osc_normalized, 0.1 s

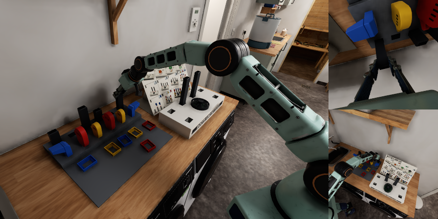R 751 413 133, 52 37 -77, -58 81 0, 33. Base. Camera -52 450 604, 76 -29 -58, -29 -95 9

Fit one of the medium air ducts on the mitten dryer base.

[0.000, 0.000, 0.025, 0.000, 0.000, 0.000, 1.00, 0.000, 0.000, 0.000]
